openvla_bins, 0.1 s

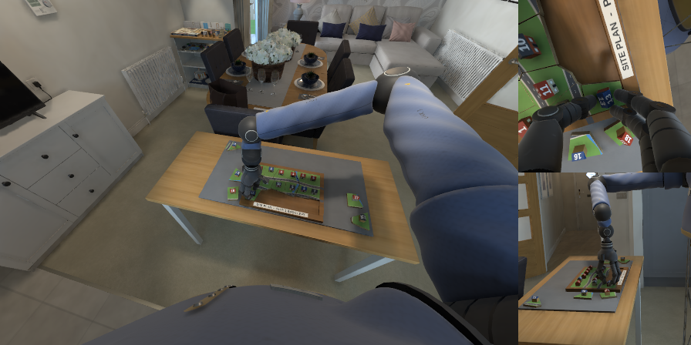R -36 90 856, -3 63 78, -61 61 -51, 25, tips 0 -25 177, 15 24 178, -15 20 178. Base. Camera 772, 0 -64 -77

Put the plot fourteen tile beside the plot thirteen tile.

128 125 125 128 128 128 57 128 128 128 128 128 128 128 128 128 128 128 128
